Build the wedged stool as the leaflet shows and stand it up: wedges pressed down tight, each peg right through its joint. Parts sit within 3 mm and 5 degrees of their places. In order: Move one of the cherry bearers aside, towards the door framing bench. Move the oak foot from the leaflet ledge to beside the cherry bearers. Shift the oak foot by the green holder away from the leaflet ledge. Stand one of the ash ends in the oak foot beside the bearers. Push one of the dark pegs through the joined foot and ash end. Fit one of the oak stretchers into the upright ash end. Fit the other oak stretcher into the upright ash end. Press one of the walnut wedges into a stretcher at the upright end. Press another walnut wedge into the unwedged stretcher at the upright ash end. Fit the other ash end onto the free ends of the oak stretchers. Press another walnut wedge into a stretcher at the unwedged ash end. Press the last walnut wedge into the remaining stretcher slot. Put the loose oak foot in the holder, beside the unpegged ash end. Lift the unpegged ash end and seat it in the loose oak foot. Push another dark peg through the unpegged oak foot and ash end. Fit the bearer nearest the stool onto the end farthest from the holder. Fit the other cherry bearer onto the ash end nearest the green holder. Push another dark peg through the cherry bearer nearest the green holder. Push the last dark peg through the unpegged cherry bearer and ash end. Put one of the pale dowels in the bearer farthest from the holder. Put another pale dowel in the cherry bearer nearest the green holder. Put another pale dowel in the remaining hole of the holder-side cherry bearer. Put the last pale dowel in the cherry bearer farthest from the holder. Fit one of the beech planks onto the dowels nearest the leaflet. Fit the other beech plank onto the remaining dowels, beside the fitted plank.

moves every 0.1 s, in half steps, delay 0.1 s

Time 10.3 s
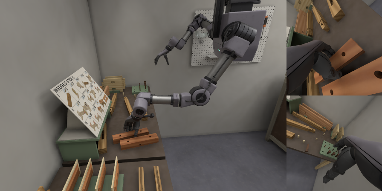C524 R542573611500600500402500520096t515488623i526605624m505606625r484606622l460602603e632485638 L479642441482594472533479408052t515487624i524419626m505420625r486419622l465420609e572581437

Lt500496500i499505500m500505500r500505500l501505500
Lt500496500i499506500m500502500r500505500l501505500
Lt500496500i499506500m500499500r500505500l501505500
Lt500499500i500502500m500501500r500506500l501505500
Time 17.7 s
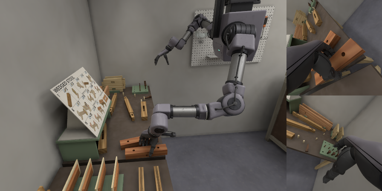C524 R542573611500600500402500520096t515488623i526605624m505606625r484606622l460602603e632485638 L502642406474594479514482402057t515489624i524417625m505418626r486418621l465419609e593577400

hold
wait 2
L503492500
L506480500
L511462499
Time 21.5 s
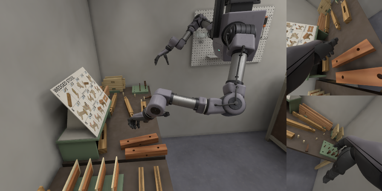C524 R543573611500600500402500520096t515488623i526605624m505606625r484606622l460602603e632485638 L488618418472595484554502416000t564404580i524420605m505416611r486422606l467431591e593577401

L456456531519470511500
L457454532519472511500
L457452532521474512500
L457448532524474512500
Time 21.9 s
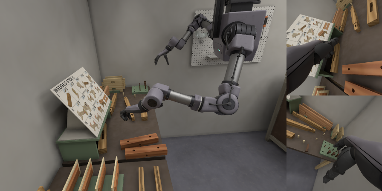C524 R542573611500600500402500520096t515488623i526605624m505606625r484606622l460602603e632485638 L478608425467594493570519431000t564404580i524420605m505416611r486422606l467431591e589579406

L460446532524474512500
L463444532524476512500
L466442531525478513500
L464438530528478513500
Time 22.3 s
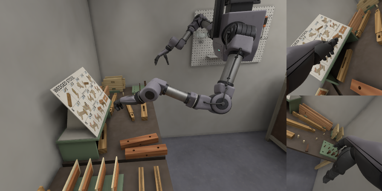C524 R542573611500600500402500520096t515488623i526605624m505606625r484606622l460602603e632485638 L469595433459591504579537451000t564404580i524420605m505416611r486422606l467431591e585581413

L468440528527480512500
L471438528525482513500
L478448523522486511500
L487466515515490507500
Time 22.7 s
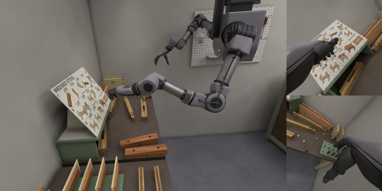C524 R542573611500600500402500520096t515488623i526605624m505606625r484606622l460602603e632485638 L463582439451586515580551470000t564404580i524420605m505416611r486422606l467431591e582582418

L492480509509494505500
L496492505
L497498500502500501500
hold
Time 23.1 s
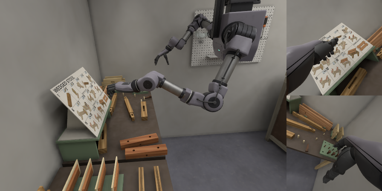C524 R542573611500600500402500520096t515488623i526605624m505606625r484606622l460602603e632485638 L462580440448584517580555475000t564404580i524420605m505416611r486422606l467431591e581582420

L501502498
R500502500 L501504498
R500508500e500508500 L500508500e500508500
R500518500e500520500 L500518500e499520502
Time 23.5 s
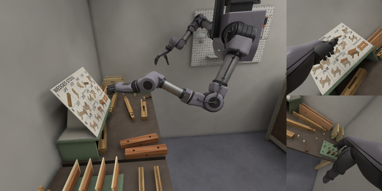C524 R542574611500600500402500520096t515488623i526605624m505606625r484606622l460602603e632486638 L462581440448584517580555475000t564404580i524420605m505416611r486422606l467431591e581582420

R500528500e500528500 L500526500e499530502
R500534500e500536500 L500534500e499536502
R500542500e500540500 L500542500e502540501
R500550500e494542500 L500552500e503544503
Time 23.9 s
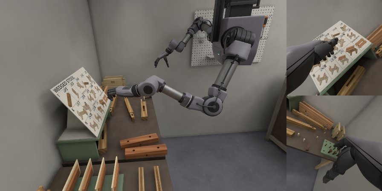C524 R542582611500600500402500520096t515488623i526605624m505606625r484606622l460602603e632493638 L462588440448584517580555475000t564404580i524420605m505416611r486422606l467431591e581590420

R500550500e493540499 L500550500e503542503
R500546500e497542500 L500544500e502542501
R500542500e500542500 L502540501e500542500
R500540500e502540501 L500540500e500540500
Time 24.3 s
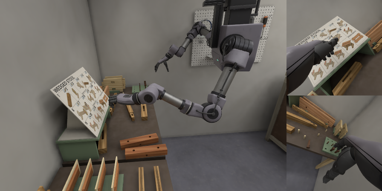C524 R543592611500600500402500520096t515488623i526605624m505606625r484606622l460602603e631503638 L462599440448584517580555475000t564404580i524420605m505416611r486422606l467431591e582599420

R500536500e502540501 L500538500e500540500
R500538500e500540500 L500538500e500540500
R500542500e498540499 L500542500e500542500
R500540500e500540500 L500540500e500540500
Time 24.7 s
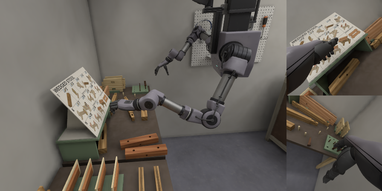C524 R542601611500600500402500520096t515488623i526605624m505606625r484606622l460602603e631511638 L462608440448584517580555475000t564404580i524420605m505416611r486422606l467431591e582608420

R500538500e502540501 L500538500e500540500
R500540500e500540500 L500540500e500540500
R500540500e500540500 L500540500e500540500
R500540500e500538500 L500540500e500540500
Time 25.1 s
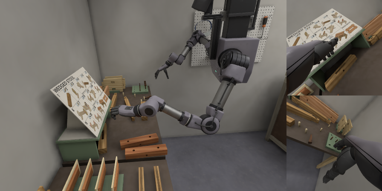C524 R542610611500600500402500520096t515488623i526605624m505606625r484606622l460602603e631520638 L462616440448584517580555475000t564404580i524420605m505416611r486422606l467431591e582617420

R500538500e500540500 L500538500e500540500
R500538500e500540500 L500538500e500540500
R500540500e500540500 L500540500e500540500
R501540498e500540500 L500540500e500540500
